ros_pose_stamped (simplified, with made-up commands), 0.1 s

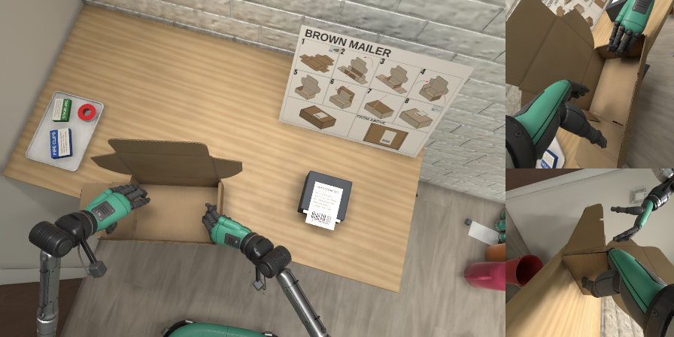R 613 38 887, 64 26 -72, -15 97 21, 9, tips 21 42 122, 21 63 124, 5 68 124, -13 67 122, -28 89 109. L 575 266 969, 5 6 -100, -79 61 0, 96, tips 15 12 123, 21 -106 124, 4 -106 126, -12 -106 122, -28 -102 104. Base. Camera 504 -63 1874, 25 4 -97, 15 -99 0
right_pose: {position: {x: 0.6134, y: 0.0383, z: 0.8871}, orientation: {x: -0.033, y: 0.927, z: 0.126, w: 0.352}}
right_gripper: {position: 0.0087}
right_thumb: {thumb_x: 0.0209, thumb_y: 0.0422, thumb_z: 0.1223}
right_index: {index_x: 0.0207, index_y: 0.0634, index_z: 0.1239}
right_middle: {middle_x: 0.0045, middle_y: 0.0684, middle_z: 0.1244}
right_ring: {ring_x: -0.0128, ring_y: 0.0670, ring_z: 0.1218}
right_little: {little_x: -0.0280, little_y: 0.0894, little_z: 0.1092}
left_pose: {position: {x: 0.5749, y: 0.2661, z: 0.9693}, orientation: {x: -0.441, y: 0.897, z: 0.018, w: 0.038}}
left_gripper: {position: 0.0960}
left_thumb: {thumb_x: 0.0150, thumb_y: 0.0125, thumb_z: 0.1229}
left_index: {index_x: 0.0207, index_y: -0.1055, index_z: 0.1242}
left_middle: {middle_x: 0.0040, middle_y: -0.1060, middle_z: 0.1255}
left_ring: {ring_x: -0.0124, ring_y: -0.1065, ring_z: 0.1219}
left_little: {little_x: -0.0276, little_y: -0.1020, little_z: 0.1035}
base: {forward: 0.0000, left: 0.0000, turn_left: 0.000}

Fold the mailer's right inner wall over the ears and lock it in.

right_pose: {position: {x: 0.6125, y: 0.0389, z: 0.8850}, orientation: {x: -0.033, y: 0.926, z: 0.127, w: 0.354}}
right_gripper: {position: 0.0000}
right_thumb: {thumb_x: 0.0213, thumb_y: 0.0499, thumb_z: 0.1192}
right_index: {index_x: 0.0204, index_y: 0.0620, index_z: 0.1230}
right_middle: {middle_x: 0.0045, middle_y: 0.0687, middle_z: 0.1244}
right_ring: {ring_x: -0.0126, ring_y: 0.0641, ring_z: 0.1206}
right_little: {little_x: -0.0279, little_y: 0.0896, little_z: 0.1092}
left_pose: {position: {x: 0.5663, y: 0.2573, z: 0.9739}, orientation: {x: -0.523, y: 0.851, z: 0.055, w: -0.013}}
left_thumb: {thumb_x: 0.0152, thumb_y: 0.0117, thumb_z: 0.1234}
left_index: {index_x: 0.0206, index_y: -0.1058, index_z: 0.1246}
left_middle: {middle_x: 0.0040, middle_y: -0.1061, middle_z: 0.1255}
left_little: {little_x: -0.0283, little_y: -0.1048, little_z: 0.1017}
